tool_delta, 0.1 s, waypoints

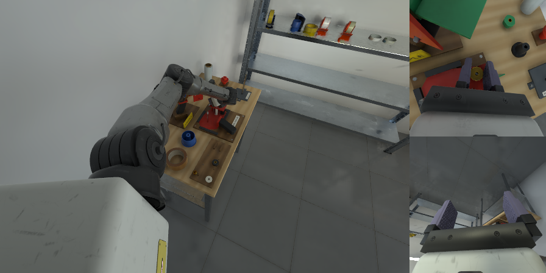R 447 365 -206, 6 99 10, -97 8 -23, 94. L 49 687 757, -44 67 60, 81 0 59, 26. Base. Head 86 54. Camera 788, 0 81 58, 100 0 0

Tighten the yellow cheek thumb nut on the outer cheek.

R499500500 L501503500461500535474 B500500500 E497500
